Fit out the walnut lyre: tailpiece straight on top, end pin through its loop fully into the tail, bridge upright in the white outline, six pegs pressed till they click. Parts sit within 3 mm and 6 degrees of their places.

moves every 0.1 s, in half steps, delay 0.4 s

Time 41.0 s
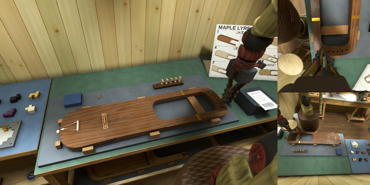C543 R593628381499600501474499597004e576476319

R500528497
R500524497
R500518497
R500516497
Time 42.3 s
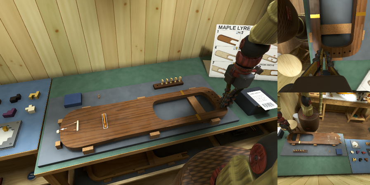C543 R593633381500600500474500597004e577479323

hold
hold
R501480498
R498464499
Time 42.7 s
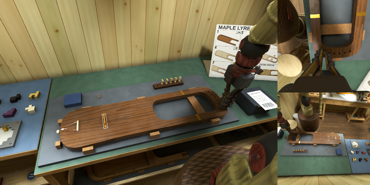C543 R593633381500600501474499597008e577479323

R492454504502504501500
R483454507500510500505
R467464523500520500500
R452480534498530499500
R441492542498536499500
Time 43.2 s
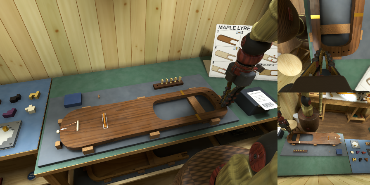C543 R593629381500600501475499597008e576476319

R440496544500538500500
R439498543502538501500
R440498541502538501500
R441498542502538501500
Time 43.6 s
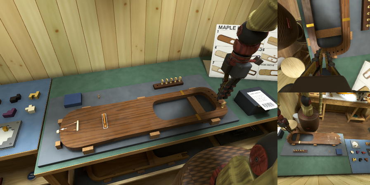C543 R585623387501600501491499600009e572476320

R441498542500538503500
R441498542500538503500
R441498542500538500500
R440498544502538501500
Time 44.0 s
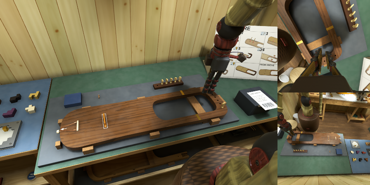C543 R570623398501600501523499597013e567478326

R439498543502538501500
R440498541500538503500
R441496542500538503500
R443498543502538501500
